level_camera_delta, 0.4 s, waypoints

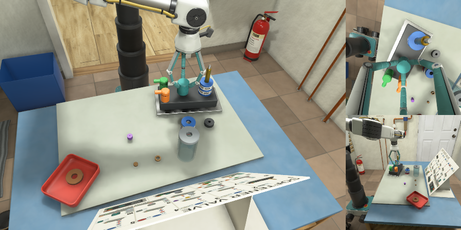R 63 575 641, 0 100 0, 6 0 -100, 34, tips 0 -23 199, 21 12 199, -21 12 199. Base. Camera 1484, 3 76 65, 100 -5 0

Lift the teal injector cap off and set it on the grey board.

R500497499500418500486t500515496i482488493m519489494 B500501500
